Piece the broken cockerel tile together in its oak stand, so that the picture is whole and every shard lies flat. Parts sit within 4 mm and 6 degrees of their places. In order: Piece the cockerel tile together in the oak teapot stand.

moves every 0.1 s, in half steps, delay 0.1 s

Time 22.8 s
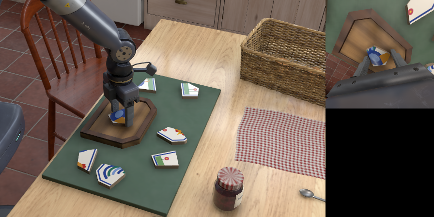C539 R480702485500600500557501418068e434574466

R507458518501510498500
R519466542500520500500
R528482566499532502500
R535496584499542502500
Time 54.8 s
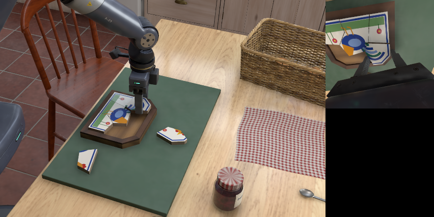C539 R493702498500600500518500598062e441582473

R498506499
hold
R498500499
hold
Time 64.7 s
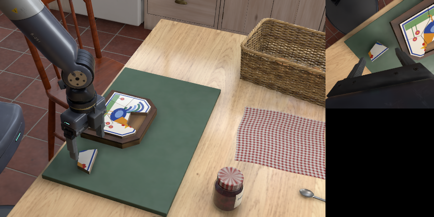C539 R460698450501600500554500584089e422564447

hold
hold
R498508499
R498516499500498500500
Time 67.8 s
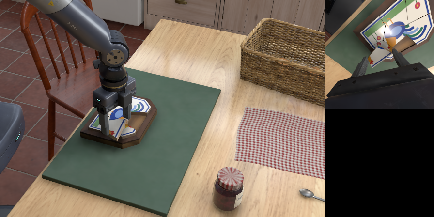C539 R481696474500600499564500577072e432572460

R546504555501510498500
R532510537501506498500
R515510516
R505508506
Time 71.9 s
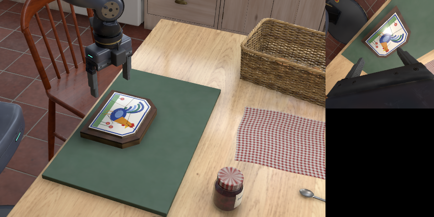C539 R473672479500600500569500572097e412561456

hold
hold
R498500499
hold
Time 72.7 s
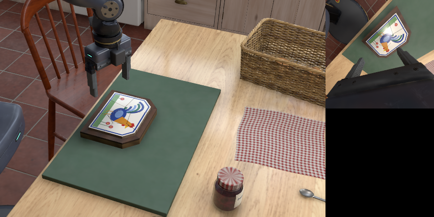C539 R473672479500600500569500572097e412561456

done
